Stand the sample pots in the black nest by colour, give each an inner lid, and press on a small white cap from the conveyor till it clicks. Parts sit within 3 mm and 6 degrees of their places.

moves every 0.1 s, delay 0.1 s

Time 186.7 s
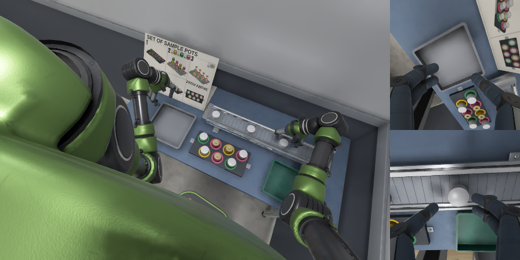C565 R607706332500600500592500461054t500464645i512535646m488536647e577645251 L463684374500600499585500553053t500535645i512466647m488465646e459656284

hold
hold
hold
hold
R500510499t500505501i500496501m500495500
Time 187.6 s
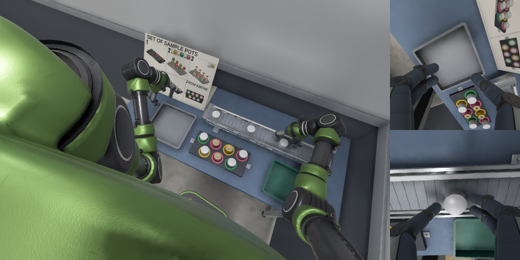C565 R608711332500600500592500462045t500469646i512531647m488531646e578644253 L463684374500600499585500553053t500535645i512466647m488465646e459656284

R500503499i500495500m500495500
Rt500505500i500495500m500495500
R500500499500500499500t500506500i500495500m500495500
Rt500502500i500499500m500499500
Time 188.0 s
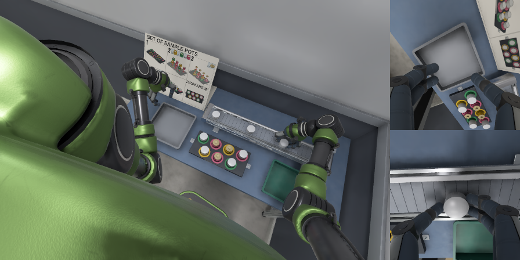C565 R608713332500600500592500462035t500474646i512526647m488527647e579644253 L463684374500600499585500553053t500535645i512466647m488465646e459656284

R500499499t500512496i500491498m500491498
R500496499t500523490i500482494m500482494
R500491499t500531485i500475491m500475491
R500485499t500529486
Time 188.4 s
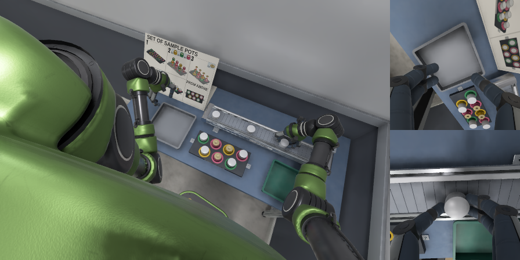C565 R608712332501600500592499462032t500477645i512525647m488526647e578644253 L463684374500600499585500553053t500535645i512466647m488465646e459656284

R497481499i500474490m500474490
R484481499500498500500
R469484500500497500500
R451490501500495500500
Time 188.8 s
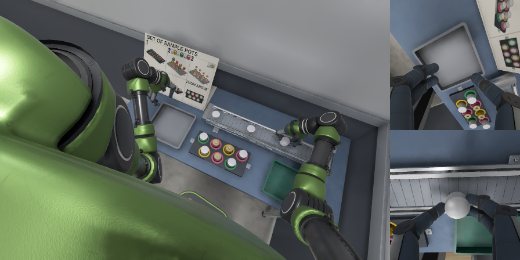C565 R605707332501600500593499463031t500478644i512525647m488526647e577645252 L463684374500600499585500553053t500535645i512466647m488465646e459656284

R439495502500494501500
R431499502500494501500
R429501502500494501500
R429502502500494500500
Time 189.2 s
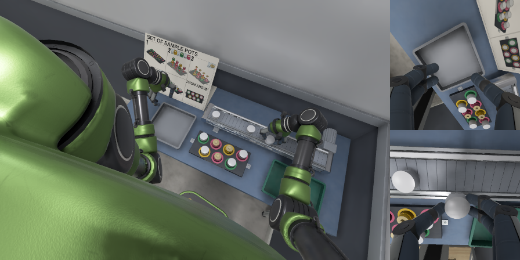C565 R585705333500600500595500469031t500478644i512525647m488526647e569649249 L463684374500600499585500553053t500535645i512466647m488465646e459656284

R430503502500494500500
R430504502500494500500
R430505502501493501500
R430506502501493501500
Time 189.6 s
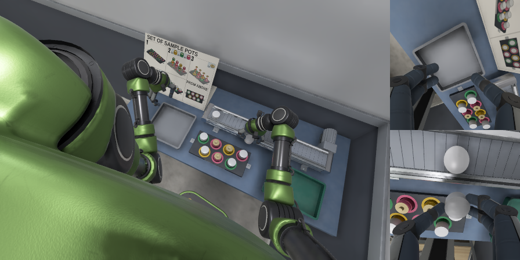C565 R561706335501600500597499476031t500478644i512525647m488526647e561651246 L463684374500600499585500553053t500535645i512466647m488465646e459656284

R431507502500494501500
R433509502500494501500
R438512502500494501500t500527488
R453513501
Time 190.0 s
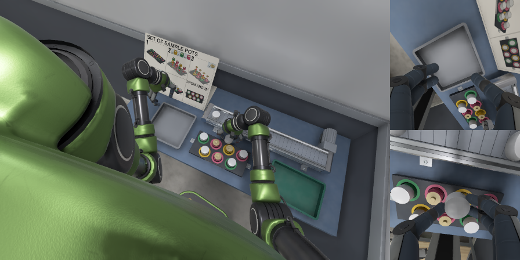C565 R537709336501600500599499483031t500478644i512525647m488526647e555651246 L463684374500600499585500553053t500535645i512466647m488465646e459656284

R470513500501497501500
R485508499
hold
R499501498
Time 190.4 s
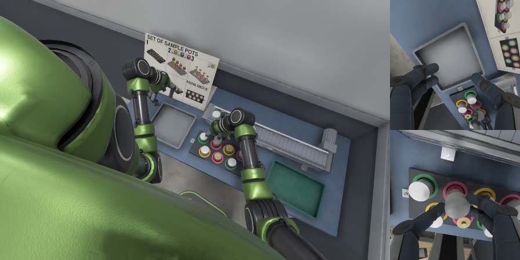C565 R527713336500600500599500487031t500478644i512525647m488526647e551650247 L463684374500600499585500553053t500535645i512466647m488465646e459656284

hold
hold
hold
R499507500500500499500
R498514500500500498500
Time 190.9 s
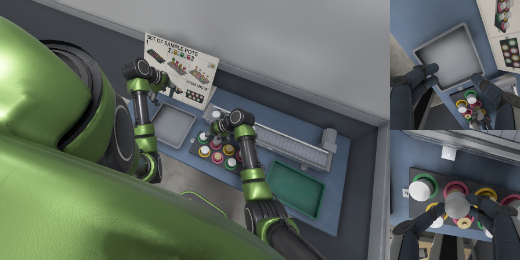C565 R527713336500600500599500487031t500478644i512525647m488526647e551650247 L463684374500600499585500553053t500535645i512466647m488465646e459656284

R498518500
R500516499
R500515499500500499500
R501514498
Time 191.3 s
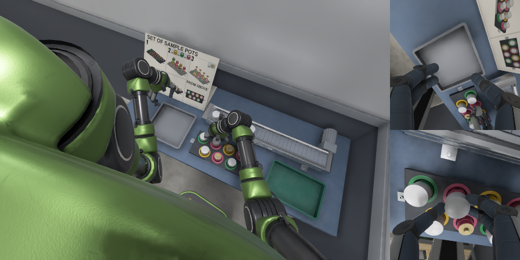C565 R526719336502600500599498487031t500478644i512525647m488526647e551650249 L463684374500600499585500553053t500535645i512466647m488465646e459656284

R500513498
R500512499
R500514498
R500515498t500528487i500475491m500475492
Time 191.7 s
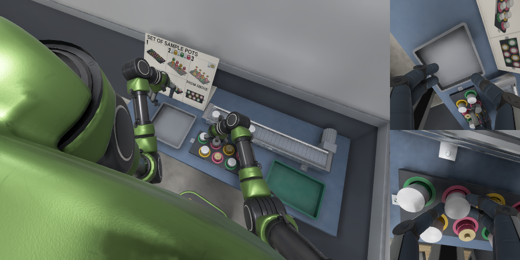C565 R526722337503600500599497487031t500478644i512525646m488526646e550650250 L463684375500600499585500553053t500535645i512466647m488465646e459656285

hold
R501513498
R501507498
R501501498
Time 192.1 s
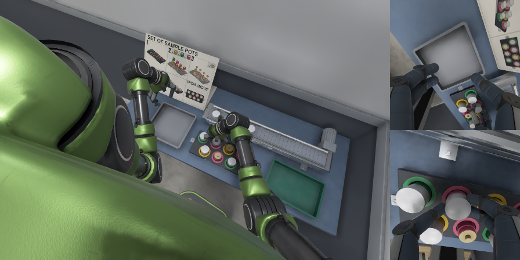C565 R526723338503600501599497487031t500479643i512526646m488527646e550649252 L463684375500600500585500553053t500535645i512466647m488465646e459656286

R501500498
hold
hold
hold
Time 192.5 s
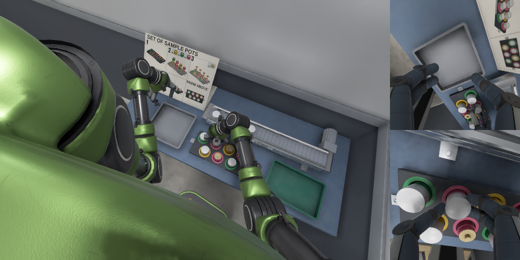C565 R526722336503600500599497487031t500479643i512526646m488527646e550650250 L463684375500600499585500553053t500535645i512466647m488465646e459656285

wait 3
R501501499t500514495i500487497m500486497
R501500499t500499500i500499500m500499500
R501499498t500499500i500501500m500501500
Rt500498500i500503500m500503500
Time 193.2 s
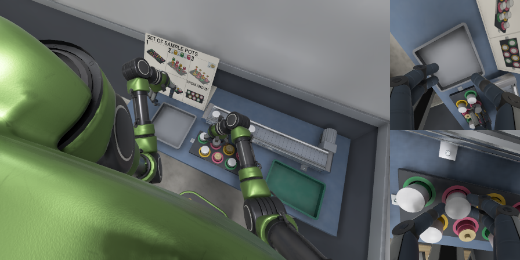C565 R526722337503600500599497487033t500477644i512527647m488528646e550650250 L463684375500600499585500553053t500535645i512466647m488465646e459656285

R500498499t500498500i500504500m500504500
R500496499t500490501i500508500m500508500
R500488499t500488501i500508500
R502480499t500490501i500505500m500504500
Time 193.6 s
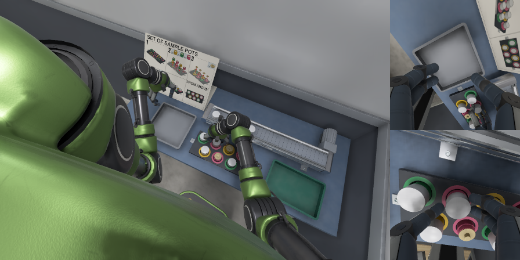C565 R526721336502600500599498487045t500471644i512532647m488533646e550650249 L463684374500600499585500553053t500535645i512466647m488465646e459656284

R513472502m500501500
R526470506500500501500
R543473512
R555478516
